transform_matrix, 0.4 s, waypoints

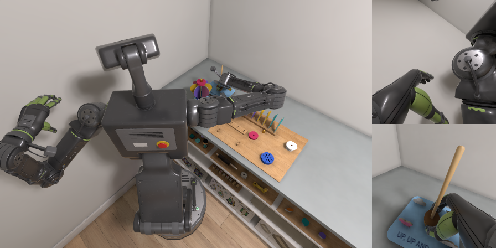R 518 -353 39, 27 29 -92, 74 -67 1, 30, tips 16 23 125, 24 68 125, 6 68 125, -10 43 56, -22 42 50. L 9 343 374, 69 14 -71, -73 17 -66, 96, tips 15 12 123, 21 -106 124, 4 -106 125, -13 -107 122, -28 -104 102. Base. Camera -441 -162 879, 61 3 -79, 0 -100 -4
right matrix: 0.614 0.740 0.274 0.518 0.680 -0.672 0.292 -0.353 0.401 0.007 -0.916 0.039; gripper: 0.030; thumb: 0.016 0.023 0.125; index: 0.024 0.068 0.125; middle: 0.006 0.068 0.125; ring: -0.010 0.043 0.056; little: -0.022 0.042 0.050
left matrix: -0.030 -0.727 0.686 0.009 -0.974 0.174 0.143 0.343 -0.223 -0.664 -0.714 0.374; gripper: 0.096; thumb: 0.015 0.012 0.123; index: 0.021 -0.106 0.124; middle: 0.004 -0.106 0.125; ring: -0.013 -0.107 0.122; little: -0.028 -0.104 0.102
base: 0.000 0.000 0.000

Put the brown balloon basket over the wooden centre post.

right matrix: 0.614 0.740 0.274 0.517 0.680 -0.673 0.292 -0.352 0.401 0.007 -0.916 0.034; gripper: 0.027; thumb: 0.016 0.022 0.124; middle: 0.006 0.067 0.125; little: -0.021 0.041 0.051
left matrix: -0.030 -0.728 0.685 0.009 -0.974 0.174 0.142 0.343 -0.222 -0.664 -0.714 0.374
